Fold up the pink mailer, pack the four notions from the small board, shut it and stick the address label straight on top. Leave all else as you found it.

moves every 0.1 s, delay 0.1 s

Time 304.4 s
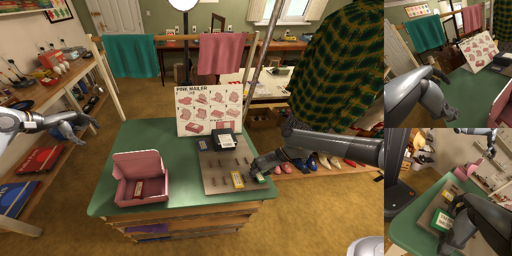C543 R579656337491600502401491492033t517509614i526573609m506544575r487541567e618552277 L403592345536593507483514402040t517493624i527415625m506456575r487460567e379584235 E494543

Ri500495500
Ri500495500
Ri500495500
Rt500501499i500500499
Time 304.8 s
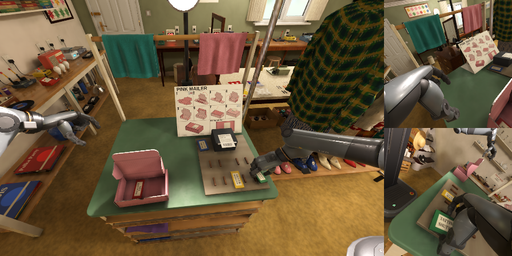C543 R579656337491600502401491492030t517509614i526568609m506544575r487541567e618552277 L403592345536593507483514402040t517493624i527415625m506456575r487460567e379584235 E494543

Rt500506499i500497498m500500499r500500499
Rt501511498i500495497m500500497r500500497
Rt501513499i500492497
Rm500500497r500500497
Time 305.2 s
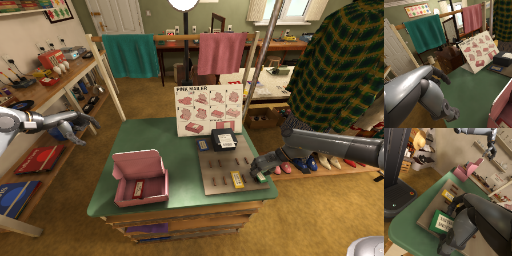C543 R580656337491600502401491492028t517511613i526567608m506544573r487541565e618552277 L403592345536593507483514402040t517493624i527415625m506456575r487460567e379584235 E494543

R499501500t501512498i499492497m500500497r500500497 L500500500
R499502500m500500497r500500497
R499503500t501510498m500500497r500500497
R499504500i500493497m500500497r500500497
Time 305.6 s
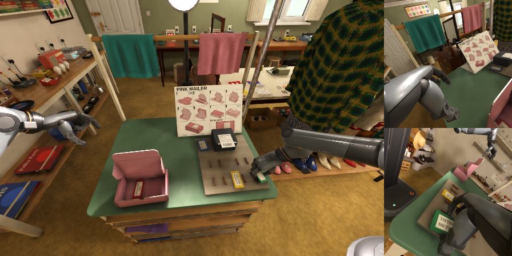C543 R580656337491600502401491492027t517511613i526567609m506544570r487541561e618552277 L403592345536593507483514402040t517493624i527415625m506456575r487460567e379584235 E494543

Rt501507500i500495499m500500497
Rt501504500i500497499r500501499
R499504500
Rm500500502r500500502
